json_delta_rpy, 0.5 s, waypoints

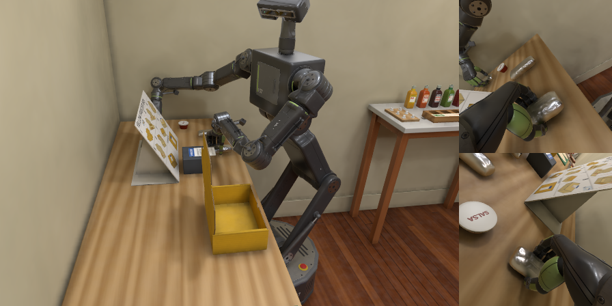R 411 -587 820, 10 -16 -98, 35 93 -12, 45, tips 15 13 125, 21 72 125, 4 75 125, -13 71 121, -27 71 110. L 223 -194 815, 0 -1 -100, 20 98 -1, 43, tips 16 -14 124, 21 -73 125, 4 -72 125, -13 -72 121, -27 -69 109. Base. Camera 861 1118 1565, -41 -78 -47, -89 46 2

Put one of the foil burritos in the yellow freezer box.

{"right": {"position": {"x": -8.9, "y": 7.7, "z": 57.7}, "rotation": {"roll": 0.2, "pitch": -0.4, "yaw": 1.5}, "grip": 0.31, "thumb": {"thumb_x": -0.1, "thumb_y": 5.6, "thumb_z": -0.4}, "index": {"index_x": -0.1, "index_y": -3.3, "index_z": -0.1}, "middle": {"middle_x": 0.0, "middle_y": 0.1, "middle_z": 0.0}, "ring": {"ring_x": 0.1, "ring_y": -1.6, "ring_z": -0.5}, "little": {"little_x": -0.1, "little_y": -0.2, "little_z": 0.0}}, "left": {"position": {"x": 3.0, "y": 4.6, "z": 55.7}, "rotation": {"roll": 0.0, "pitch": 0.0, "yaw": 0.5}, "grip": 0.30, "thumb": {"thumb_x": -0.4, "thumb_y": -5.8, "thumb_z": -0.2}, "index": {"index_x": 0.0, "index_y": 2.4, "index_z": -0.7}, "middle": {"middle_x": 0.1, "middle_y": 2.8, "middle_z": -0.8}, "ring": {"ring_x": 0.1, "ring_y": 1.4, "ring_z": -0.3}, "little": {"little_x": -0.1, "little_y": 0.2, "little_z": 0.0}}, "base": {"forward": 0.0, "left": 0.1, "turn_left": 0.0}}
